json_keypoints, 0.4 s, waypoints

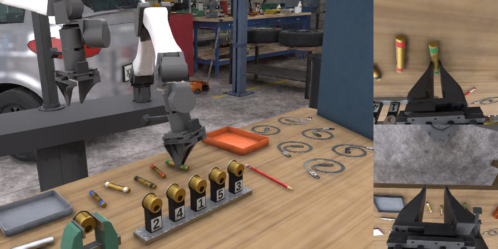R 287 -18 175, 3 2 -100, -7 100 2, 35. L 502 179 16, 23 12 -96, -33 94 3, 12. Camera 1348 -336 440, -80 51 -30, 55 84 -2
{"right": {"points": [283.1, -20.8, 295.0, 289.0, -45.5, 174.5, 285.0, 9.3, 175.6]}, "left": {"points": [473.5, 164.6, 131.7, 496.3, 193.7, 16.5, 506.9, 164.0, 15.4]}}

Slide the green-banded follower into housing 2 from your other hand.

{"right": {"points": [318.5, -37.3, 277.3, 343.1, -37.2, 157.0, 340.3, 13.7, 167.7]}, "left": {"points": [474.9, 171.1, 166.8, 505.7, 176.0, 50.4, 512.3, 155.7, 53.3]}}
